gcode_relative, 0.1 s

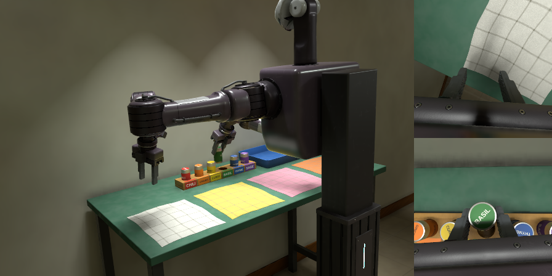R 654 -61 936, 50 5 -86, 9 -100 0, 39. L 429 404 973, 17 0 -99, -93 -33 -16, 52. Base. Camera -772 928 1412, 81 -53 -23, -56 -83 -6

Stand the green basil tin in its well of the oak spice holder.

T1 G91 G1 X-7.1 Y-1.2 Z-3.4 A0.0 B0.0 C0.0 S33.1
